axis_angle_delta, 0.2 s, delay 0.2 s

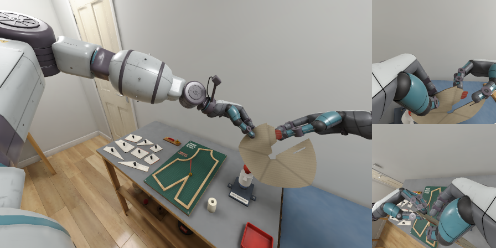R 656 -4 433, -49 78 -39, 84 31 -45, 23, tips 22 36 153, 29 80 154, 6 79 155. L 663 87 399, -16 -82 -54, -99 11 13, 0, tips 19 -48 153, 25 -63 154, 5 -65 153. Base. Camera 200 52 648, 72 50 -48, 57 -82 0

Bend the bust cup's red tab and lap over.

right position: -0.2 0.8 -0.3; rotation: -0.23 -0.48 -0.84 3.7; gripper: 1.2; thumb: 0.0 0.4 0.0; index: 0.0 -0.8 0.0; middle: 0.0 -0.8 0.0
left position: 0.1 0.0 0.0; gripper: 0.0; thumb: 0.4 -2.0 -0.8; index: 0.3 1.8 -0.8; middle: 0.1 0.4 -0.3
base: 0.0 0.0 0.0
